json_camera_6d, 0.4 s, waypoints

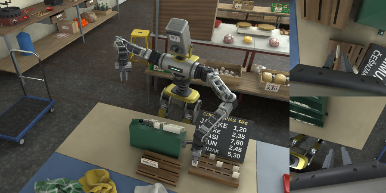R -148 -128 1634, 0 81 59, -99 9 -12, 24. L 310 383 1392, 0 81 59, 35 -55 76, 24. Base. Camera 1235, 0 -81 -59
{"right": {"position": [-0.148, -0.128, 1.634], "rotation": [0.149, 0.581, -0.800, -0.989, 0.085, -0.123], "gripper": 0.024}, "left": {"position": [0.310, 0.383, 1.392], "rotation": [-0.936, -0.205, 0.286, 0.352, -0.552, 0.756], "gripper": 0.024}, "base": [0.000, 0.000, 0.000]}

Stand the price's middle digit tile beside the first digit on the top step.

{"right": {"position": [-0.149, -0.128, 1.633], "rotation": [0.149, 0.581, -0.800, -0.989, 0.085, -0.123], "gripper": 0.024}, "left": {"position": [0.309, 0.401, 1.405], "rotation": [-0.936, -0.205, 0.286, 0.352, -0.551, 0.757], "gripper": 0.024}, "base": [0.000, 0.000, 0.000]}
